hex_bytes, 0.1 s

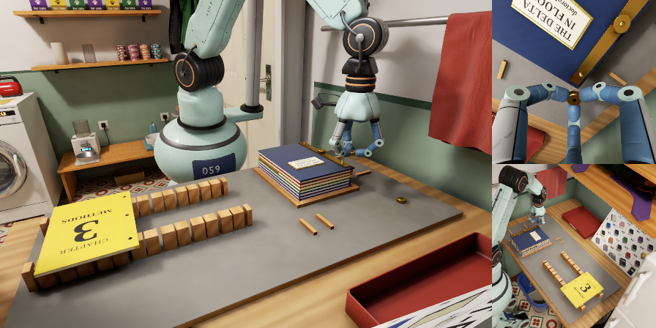R 235 259 623, -1 100 1, 88 0 47, 14, tips 0 -15 131, 13 9 132, -13 7 132. Base. Camera 363, -2 40 92, 100 4 0

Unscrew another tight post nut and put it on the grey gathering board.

7308298057FB7F6A8DFF4800800800800800800800800800800800800
